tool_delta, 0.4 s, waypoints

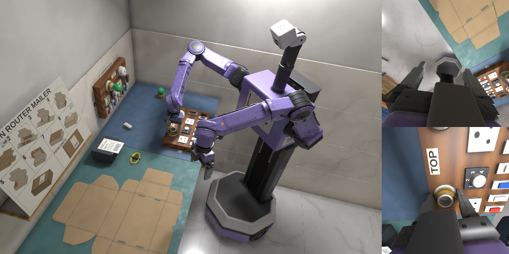R -20 1096 1108, 0 100 0, 99 0 -10, 57. L 106 888 689, 0 100 0, -50 0 87, 94. Base. Camera 1162, 5 69 72, 100 -7 0

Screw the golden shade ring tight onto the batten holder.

R500500500500500500484 L500500500500500500500 B500500500
